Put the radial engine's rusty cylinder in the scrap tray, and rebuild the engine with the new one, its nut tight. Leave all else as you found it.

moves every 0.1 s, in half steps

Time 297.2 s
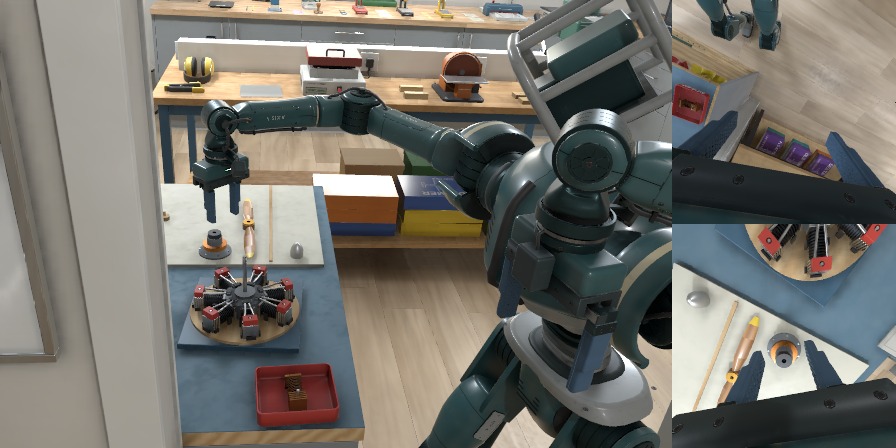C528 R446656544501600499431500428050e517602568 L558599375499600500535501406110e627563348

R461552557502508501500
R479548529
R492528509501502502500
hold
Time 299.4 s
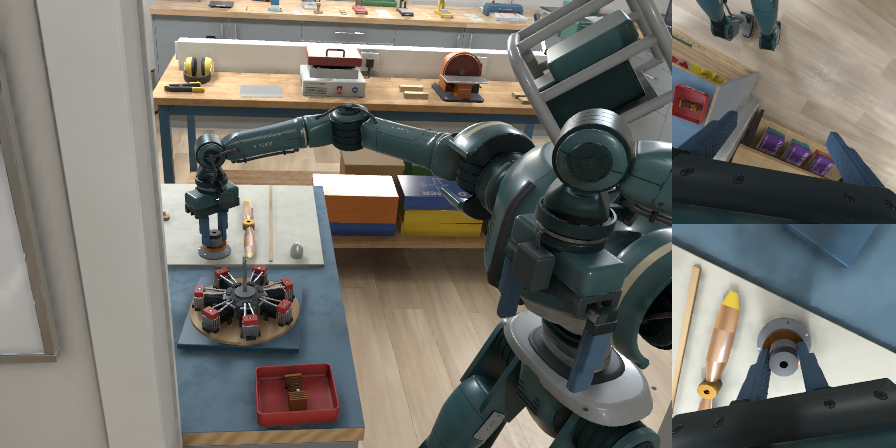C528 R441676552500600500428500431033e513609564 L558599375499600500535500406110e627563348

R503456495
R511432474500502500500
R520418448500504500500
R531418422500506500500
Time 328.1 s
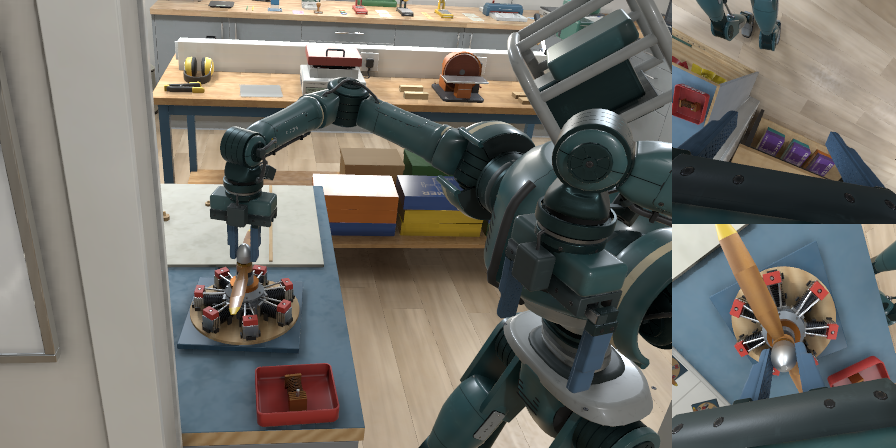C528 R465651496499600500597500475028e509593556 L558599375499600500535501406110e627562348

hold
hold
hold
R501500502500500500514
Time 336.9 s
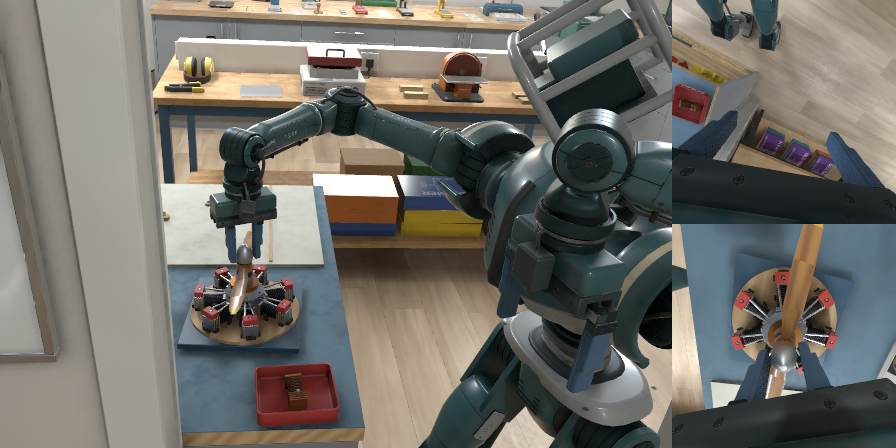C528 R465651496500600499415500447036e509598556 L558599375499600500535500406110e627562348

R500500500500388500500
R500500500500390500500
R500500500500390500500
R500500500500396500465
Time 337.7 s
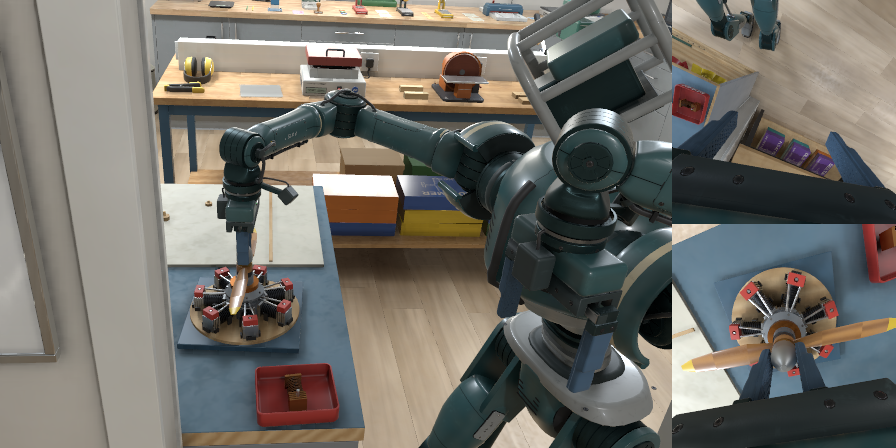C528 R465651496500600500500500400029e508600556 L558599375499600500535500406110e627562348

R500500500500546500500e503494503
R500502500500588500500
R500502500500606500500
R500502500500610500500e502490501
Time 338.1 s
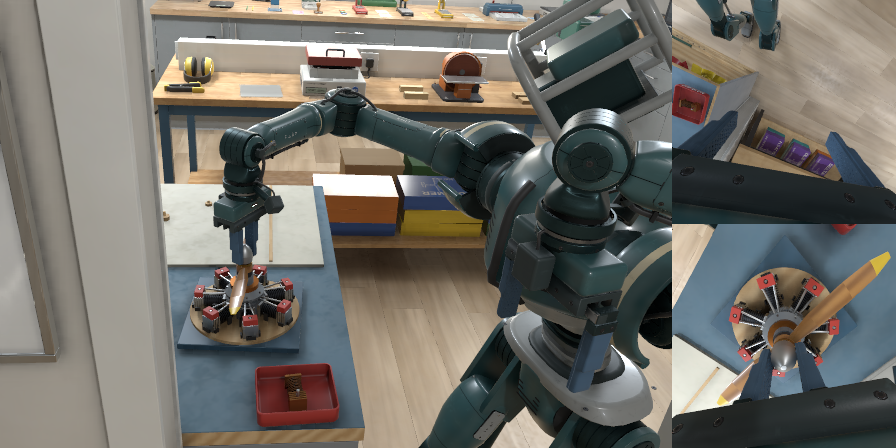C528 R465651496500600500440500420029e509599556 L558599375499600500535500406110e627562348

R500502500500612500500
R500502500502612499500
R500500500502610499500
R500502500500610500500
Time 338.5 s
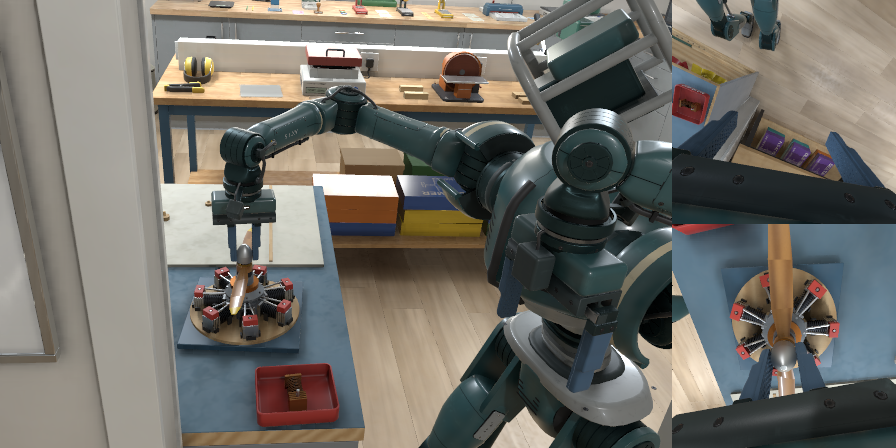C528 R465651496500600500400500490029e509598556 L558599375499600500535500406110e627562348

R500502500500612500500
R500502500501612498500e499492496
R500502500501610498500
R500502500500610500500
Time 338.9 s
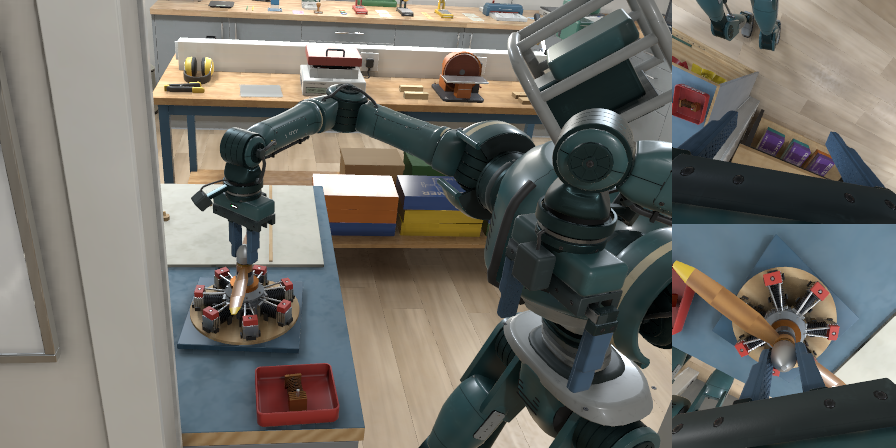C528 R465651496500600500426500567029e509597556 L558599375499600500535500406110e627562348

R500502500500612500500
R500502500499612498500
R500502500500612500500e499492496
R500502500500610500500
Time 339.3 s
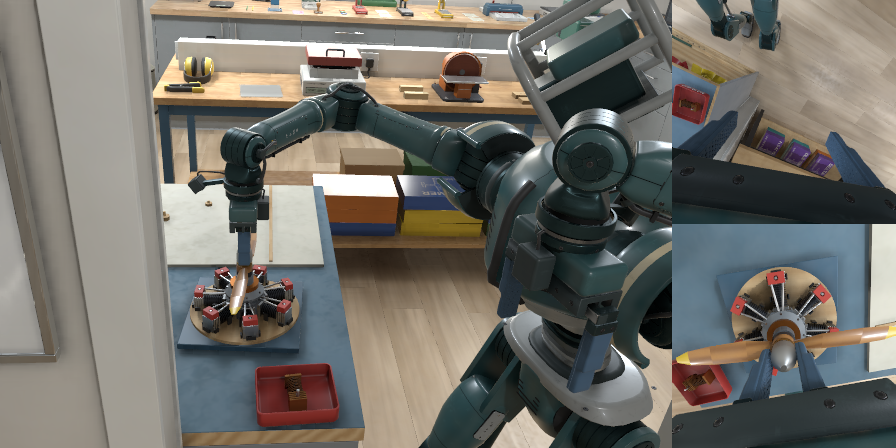C528 R465651496499600500501500600029e509596556 L558599375499600500535500406110e627562348

R500502500499610498500
R500500500499612498500
R500500500500612500500e499492496
R500502500500610500500
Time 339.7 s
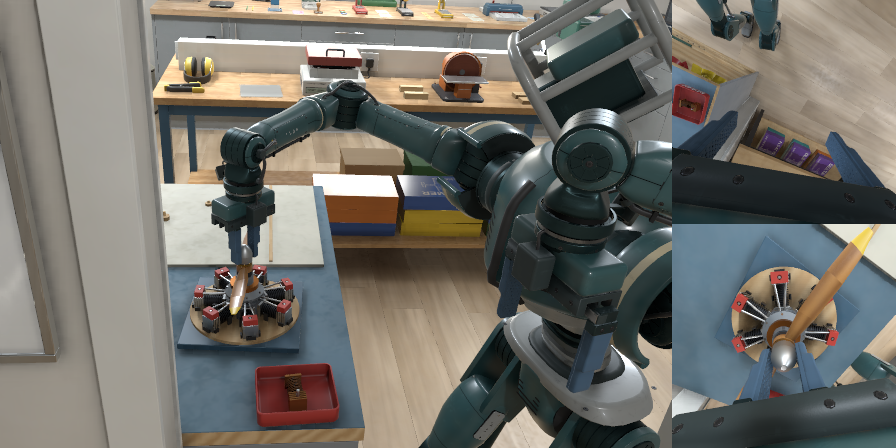C528 R465651496499600500574501567029e509595556 L558599375499600500535500406110e627562348

R500502500499610498500
R501502502501612498500
R501502502500612500500e502490499
R501502502499604498500
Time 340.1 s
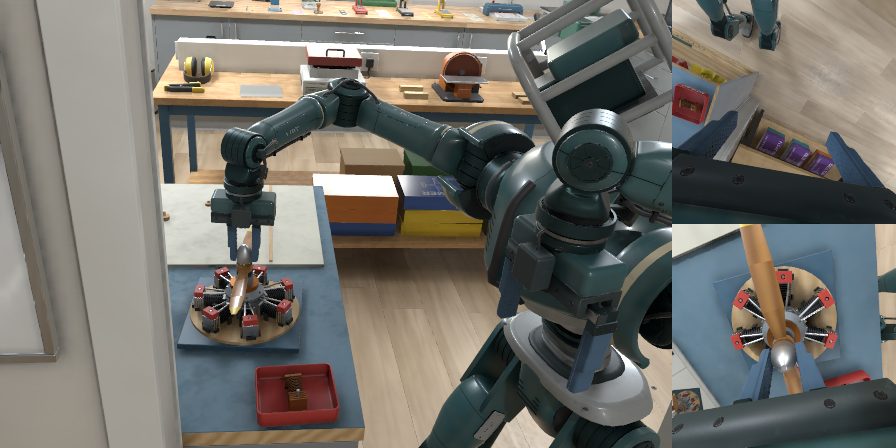C528 R465651496499600500600501490029e509594556 L558599375499600500535501406110e627562348

R501500502501564498500
hold
R500500500499504498500
hold
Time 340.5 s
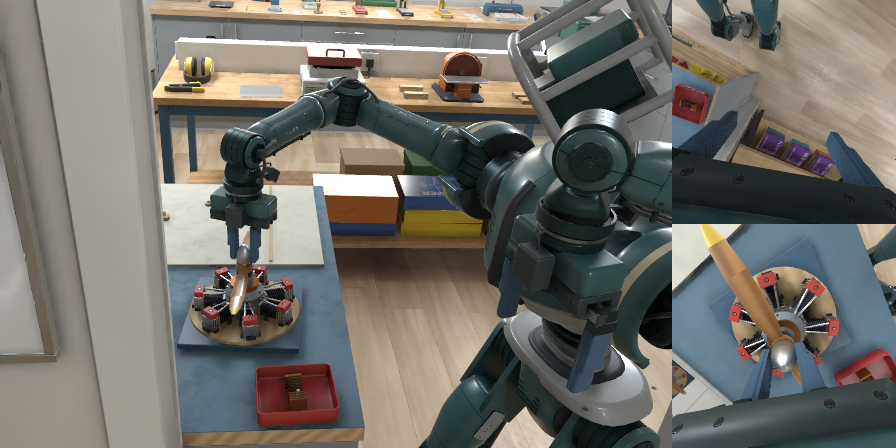C528 R465651496499600500596500471029e509593556 L558599375499600500535501406110e627562348

hold
R501500502500500500514
R501500502500500500507
R500500500
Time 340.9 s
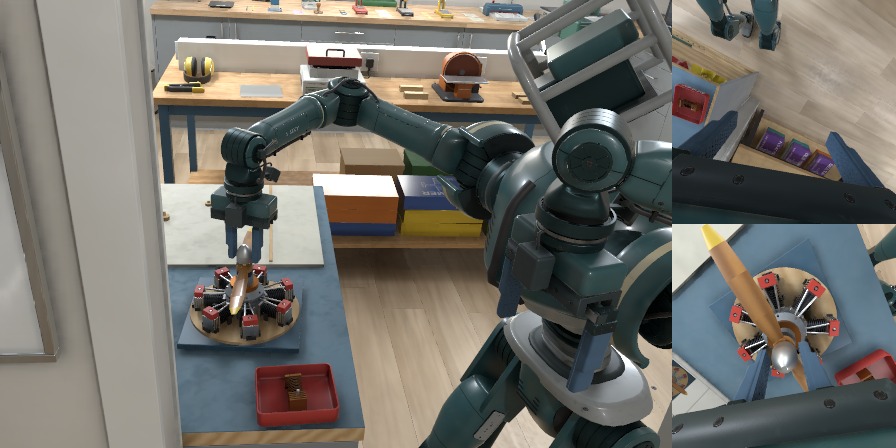C528 R465652496499600500596501471036e510593556 L558599375499600500535500406110e627562348

hold
R499500498499492498500
R500500500499454498500
R500500500500412500500
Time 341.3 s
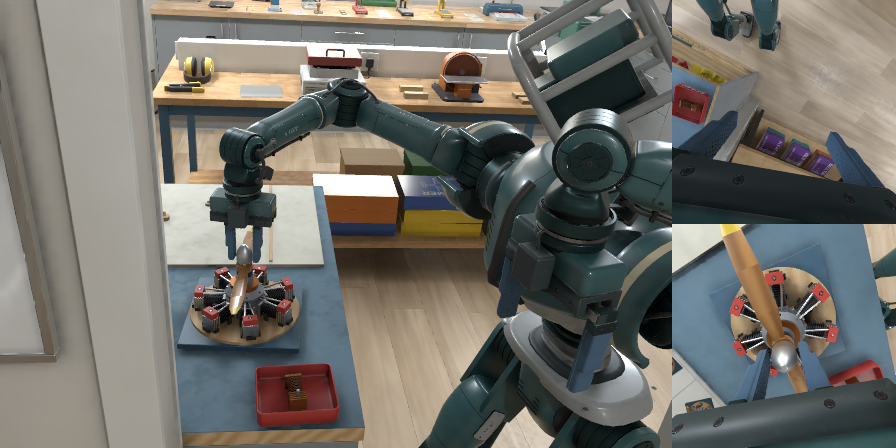C528 R465652496500600500600500495036e509593556 L558599375499600500535500406110e627562348

R500500500501394502500
R500500500500390500500
R500500500500390500500e500500500
R500500500498390501500
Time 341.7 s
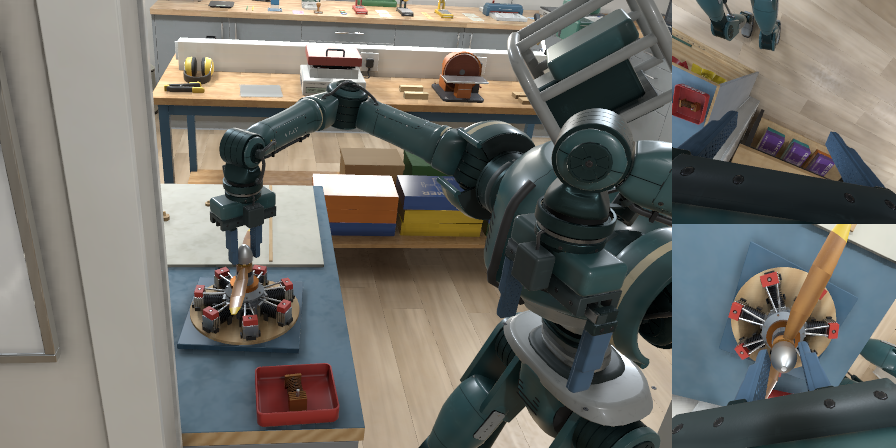C528 R465652496500600500572500570036e509595556 L558599375499600500535500406110e627562348

R500500500498390501500
R500502500500390500500
R500500500500390500500
R500500500500390500500e500500500
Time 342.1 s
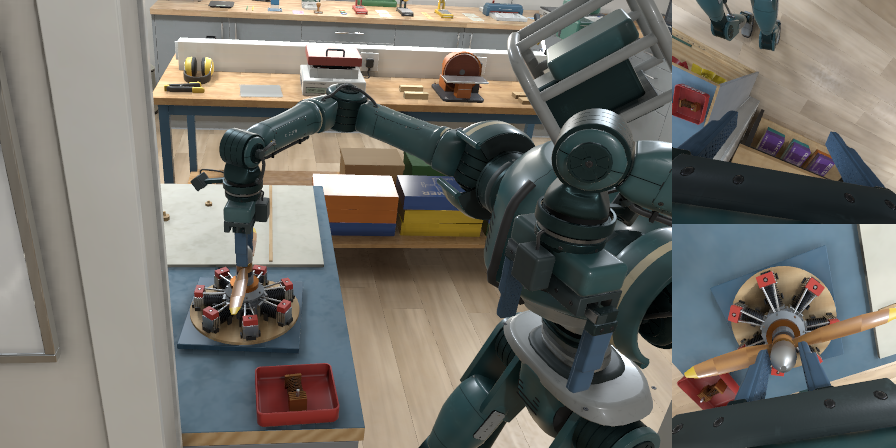C528 R465652496500600500497500600036e509596556 L558599375499600500535500406110e627562348

R500500500498390501500
R499500498498388501500
R500500500500388500500
R500500500500390500500e500500500
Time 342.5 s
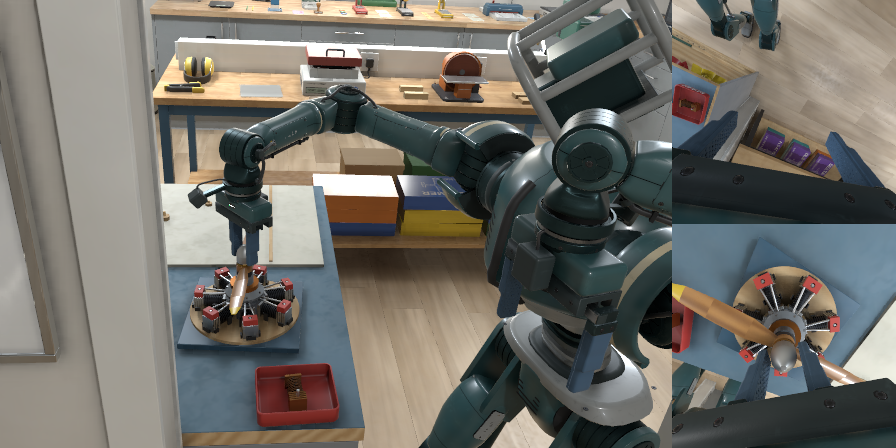C528 R465652496500600500424500565036e509597556 L558599375499600500535500406110e627562348

R500500500498390501500
R500500500498390501500
R500500500500390500500
R500500500500390500500
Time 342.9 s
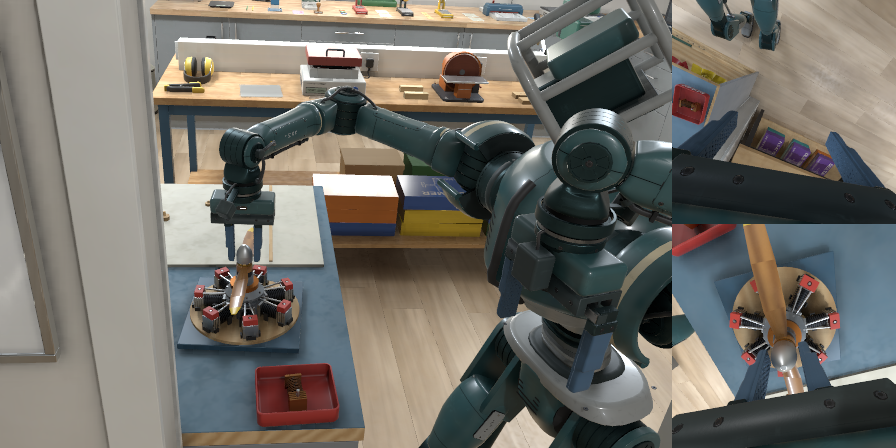C528 R465651496500600500401500488036e509598556 L558599375499600500535500406110e627562348

R500500500500390500500e499496498
R500500500498390501500
R500500500498390501500
R501502502500390500500
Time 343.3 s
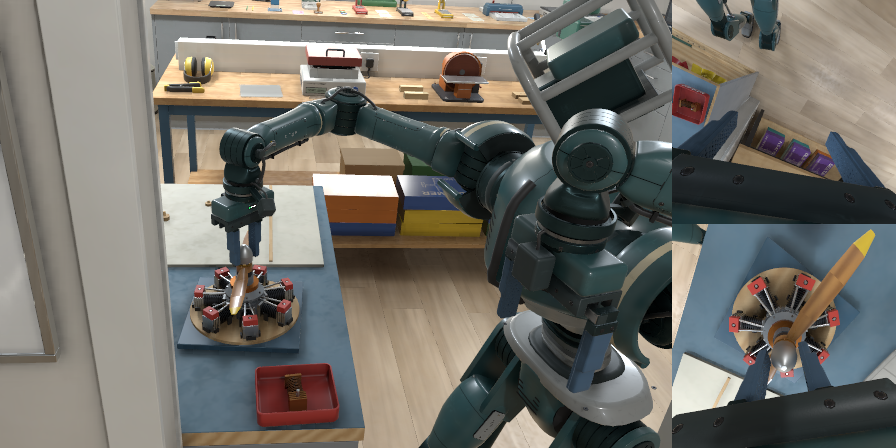C528 R465652496500600500442500419036e509598556 L558599375499600500535500406110e627562348

R500500500500390500500
R499500498500390500500
R500500500500390500500e499496498
R500500500500398500464
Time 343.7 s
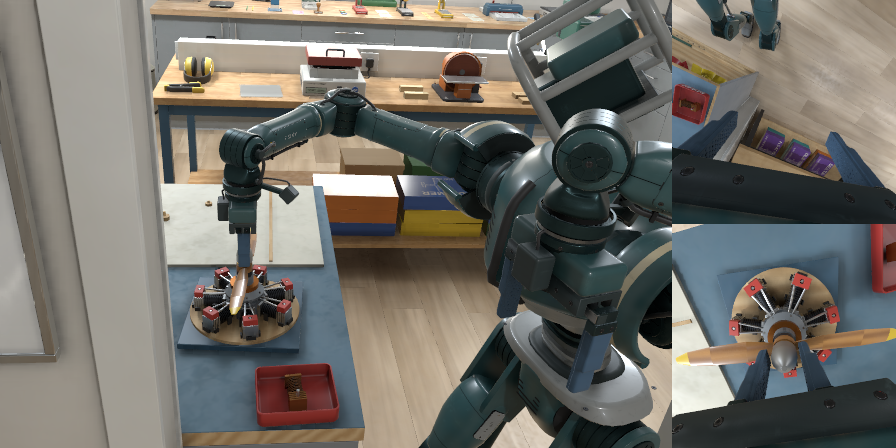C528 R465652496500600500520500402036e508599556 L558599375499600500535500406110e627562348

R500498500498436501500
R500500500500476500500
R500500500500496500500
R500500500500508500500
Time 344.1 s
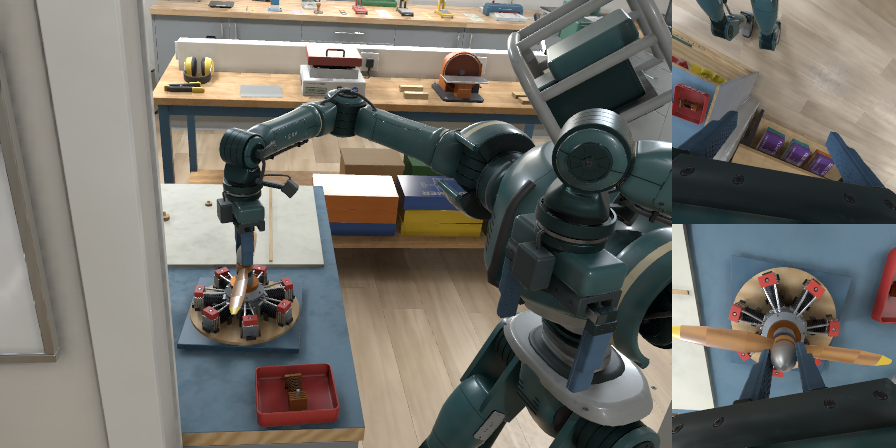C528 R465652496500600500538500408029e509599556 L558599375499600500535500406110e627562348

R500500500500550500500
R500500500500596500500
R500500500500616500500
R500500500500618500500e499494498
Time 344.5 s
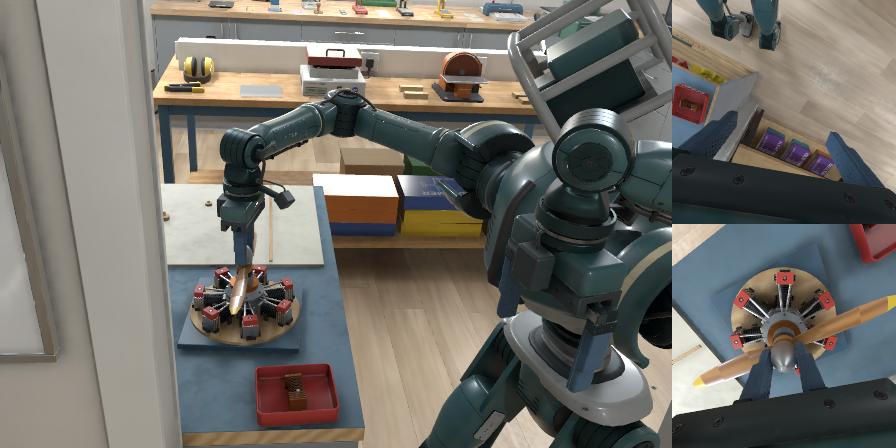C528 R465652496500600500470500405029e509599556 L558599375499600500535500406110e627562348

R500500500500618500500
R500500500500620500500
R500500500502620499500
R500500500502618499500e499492496
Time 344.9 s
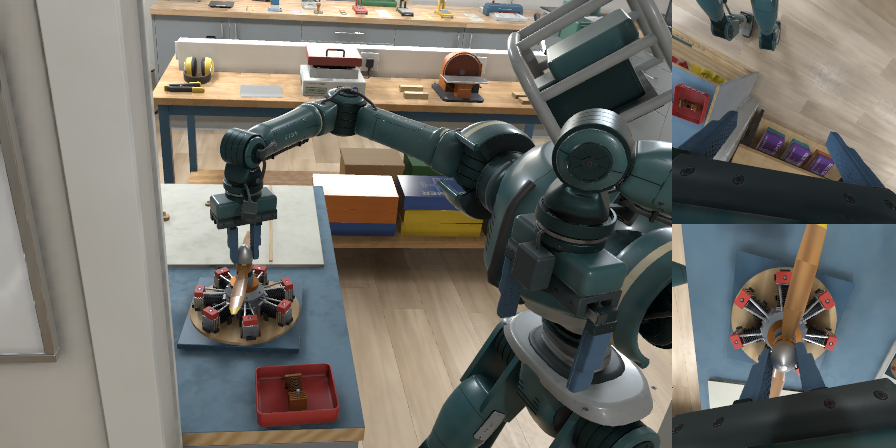C528 R465652496500600500407500464029e509599557 L558599375499600500535500406110e627562348

R500500500499618498500
R500500500499620498500
R500500500501620498500
R500500500501620498500e499492496
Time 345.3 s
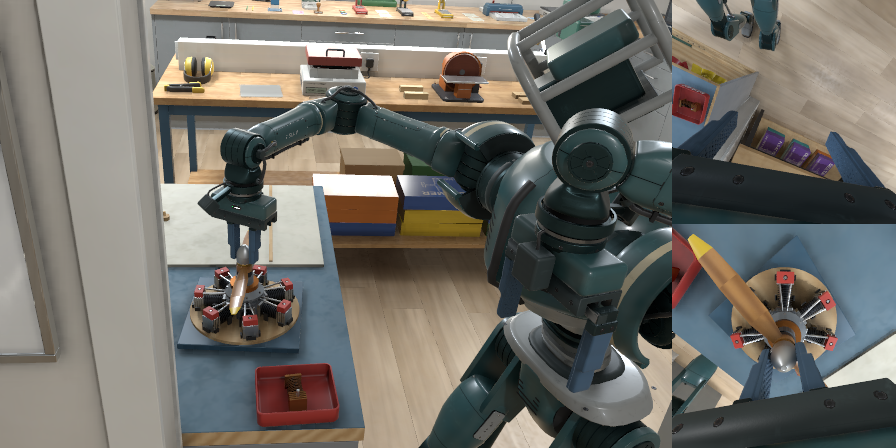C528 R465652496500600500413500550029e509598557 L558599375499600500535500406110e627562348

R500500500499620498500
R500500500499620498500
R500500500499618498500
R500500500499618498500e502488499
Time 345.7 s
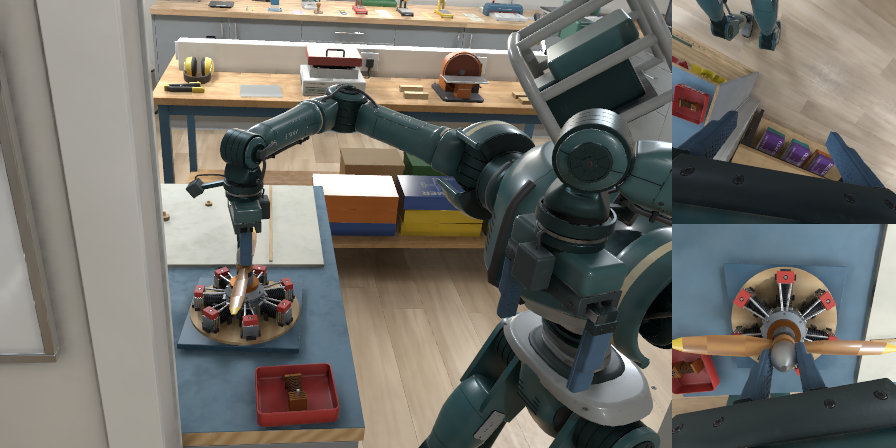C528 R465652496500600500485500599029e509597556 L558599375499600500535500406110e627562348

R500500500500620500500
R500500500500616500500
R500500500499596498500
R500500500500576500500
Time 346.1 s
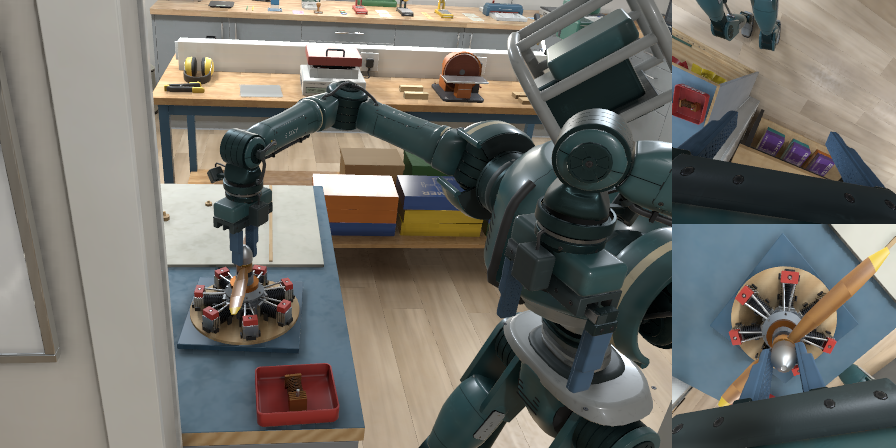C528 R465652496500600500559500581029e509595556 L558599375499600500535500406110e627562348

R500500500500568500500
R500500500500566500500
R500500500500566500500
R500500500500566500500e502490499
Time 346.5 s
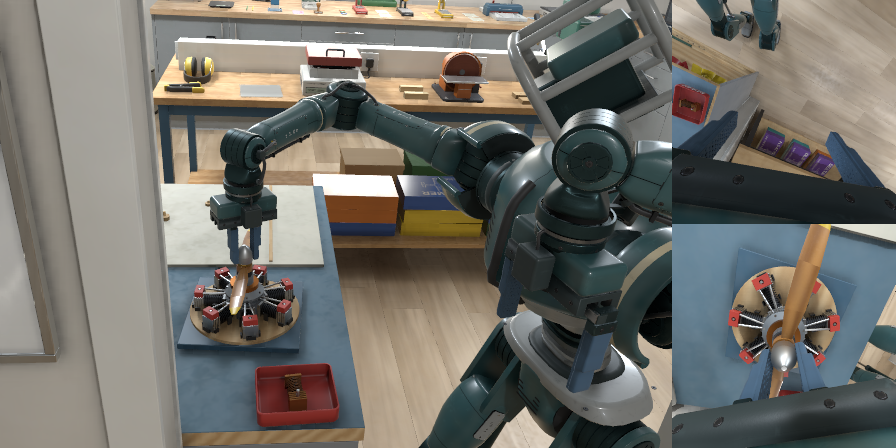C528 R465652496500600500590501544029e509595556 L558599375499600500535500406110e627562348

R500500500500566500500
R500500500499562498500
R499500502499542498500
hold
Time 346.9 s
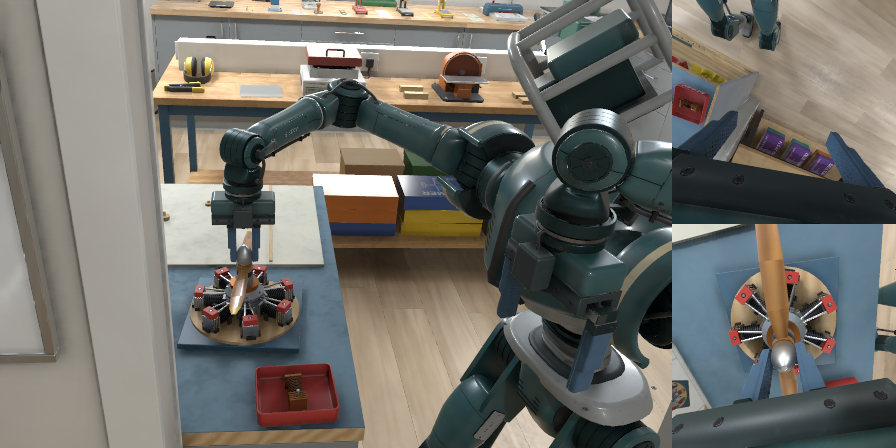C528 R465652496500600499599500511029e509594556 L558599375499600500535500406110e627562348

hold
R500500500502502499515
R500500500502502499510
R500500500
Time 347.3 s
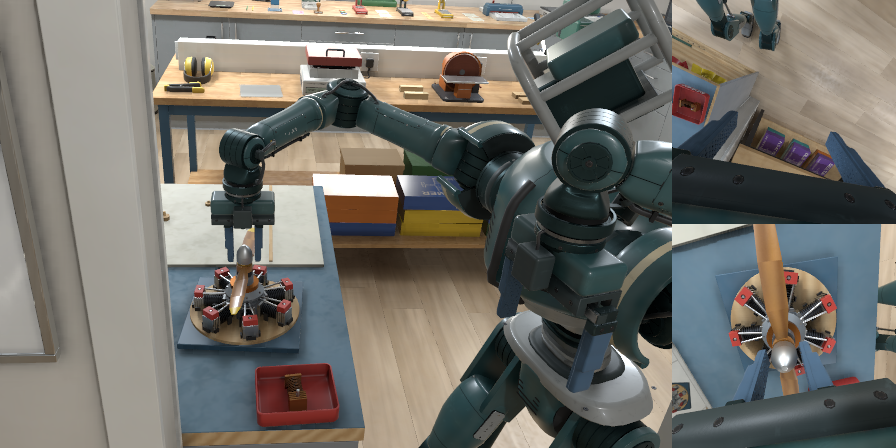C528 R465652496500600500600500510039e509594556 L558599375499600500535500406110e627562348

hold
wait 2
R500484500
R500466500
R500454500
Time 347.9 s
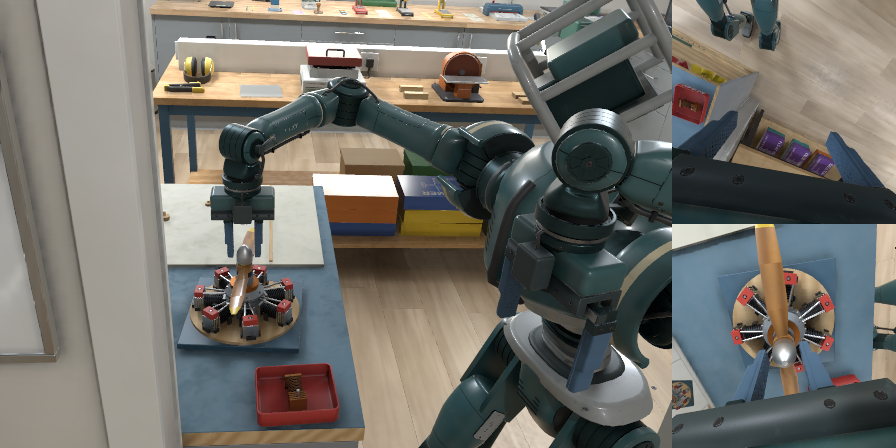C528 R465648496500600500600500510039e509593556 L558599375499600500535500406110e627562348

R504450501500496500500
R524444503500478500500
R548442509500456500500
R575452513500436500500
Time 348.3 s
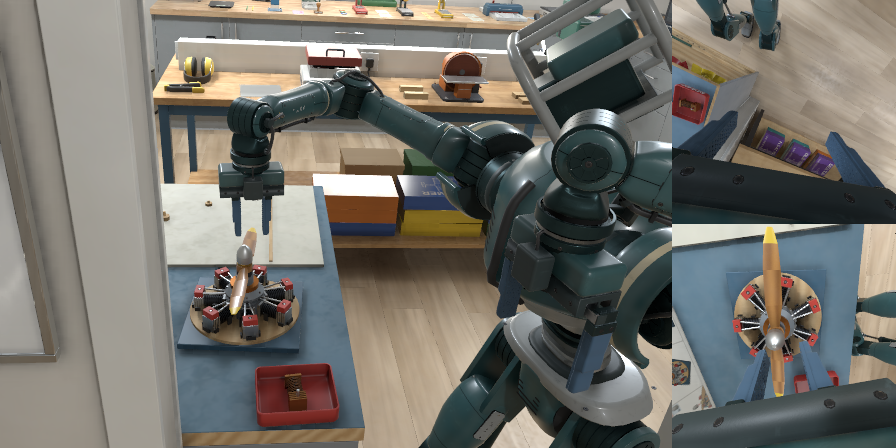C528 R470636497500600500596500526039e512589558 L558599375499600500535500406110e627562348

R594468516500424500500
R599480517500426500500
R591486517499434498500e535504542
R570492513499454498500
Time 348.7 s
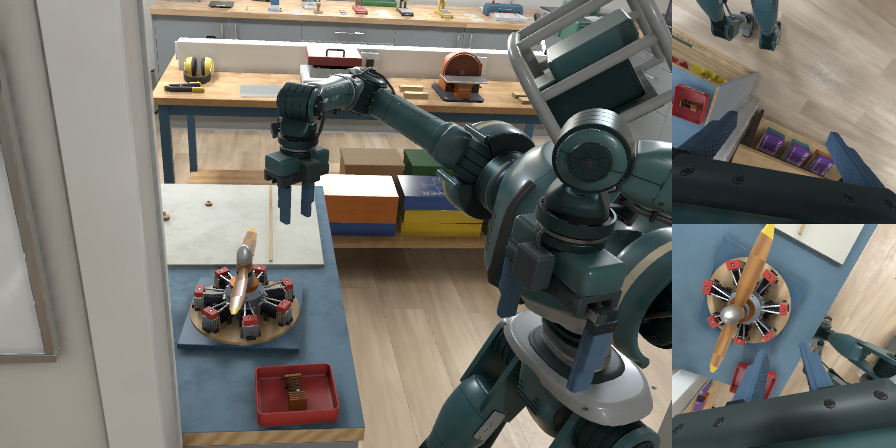C528 R490631501499600500570501572039e519590568 L558599375499600500535501406110e627562348

R548496509499472498500
R524498505
R509500502
hold
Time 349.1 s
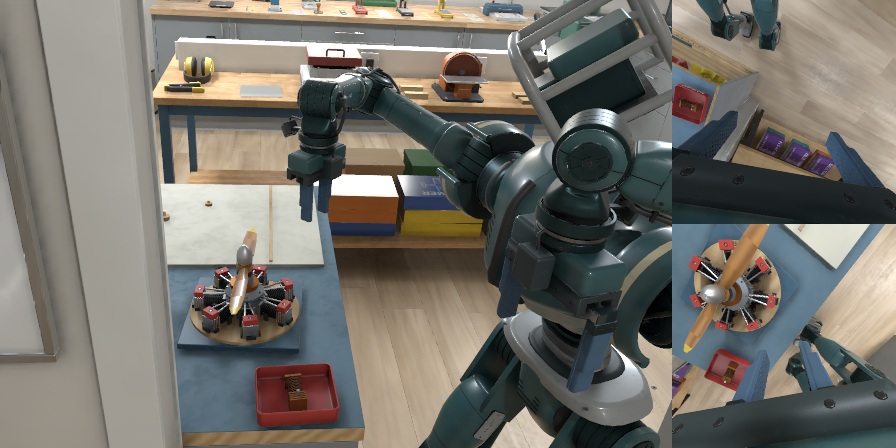C528 R497630502500600500560501580039e522591571 L558599375499600500535500406110e627562348

hold
R499500498500498500500
hold
R498500501500500500500
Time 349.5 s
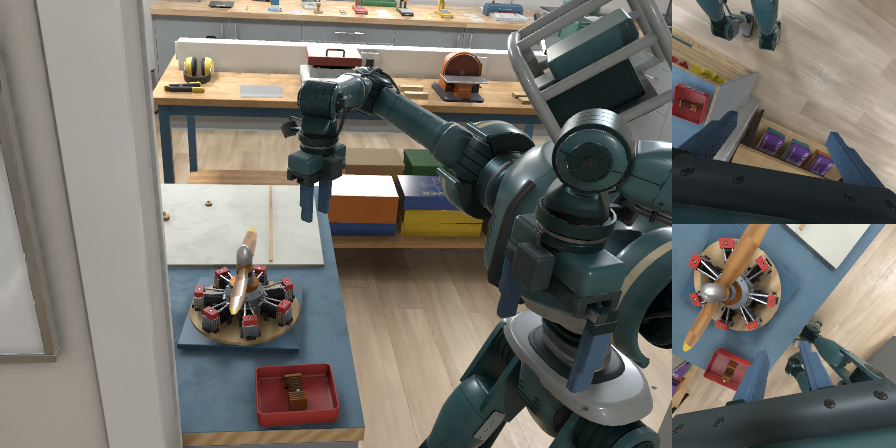C528 R497631502500600500559500580039e522591571 L558599375499600500535500406110e627562348

hold
hold
hold
hold
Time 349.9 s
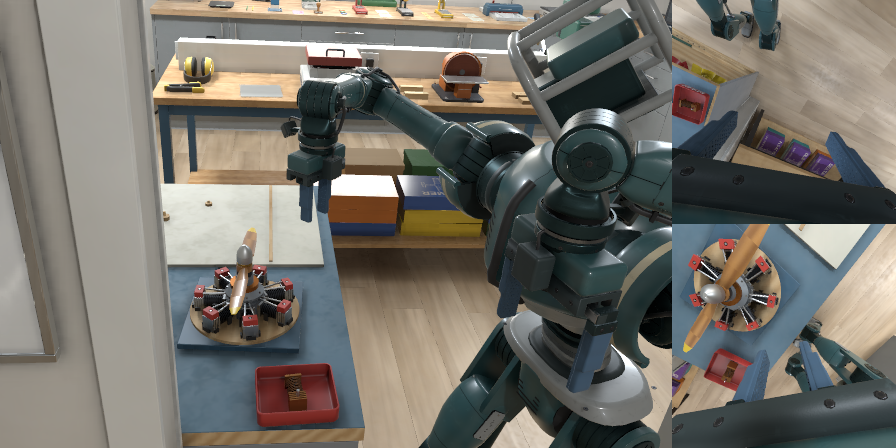C528 R497631502500600500560500580039e522591571 L558599375499600500535500406110e627562348

hold
hold
hold
hold
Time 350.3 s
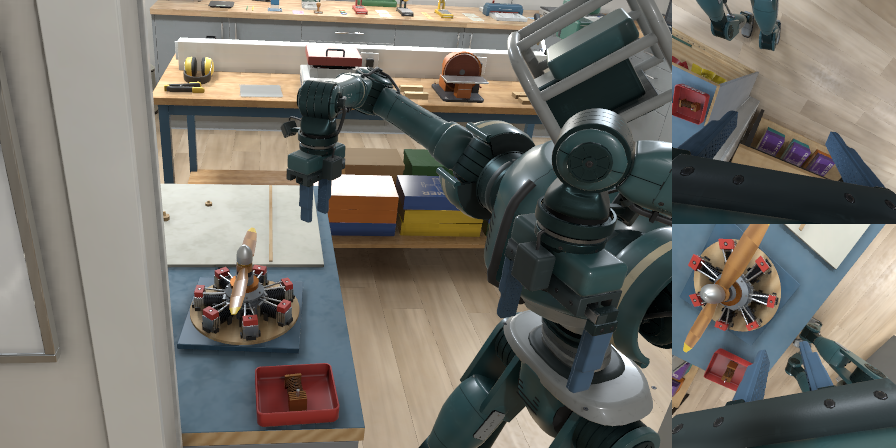C528 R497631502500600500560500580039e522591571 L558599375499600500535500406110e627562348

done
